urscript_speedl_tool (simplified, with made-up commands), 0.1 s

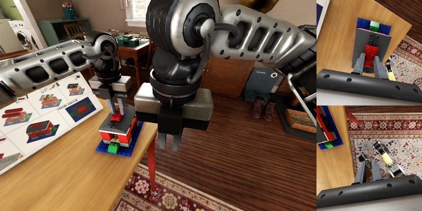R 23 225 164, 0 100 -1, 98 0 -20, 15. L -139 289 345, 0 100 0, 98 0 -19, 25. Base. Camera 407, 0 62 79, 100 0 0

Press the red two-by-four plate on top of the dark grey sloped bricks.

right: speedl(in_tool([0.000, 0.000, 0.000, 0.00, 0.00, 0.00]), a=5)
right: rq_move(221)
left: speedl(in_tool([0.003, -0.010, 0.050, 0.00, 0.00, 0.00]), a=5)
left: rq_move(219)
set_base([0.000, 0.000, 0.00])
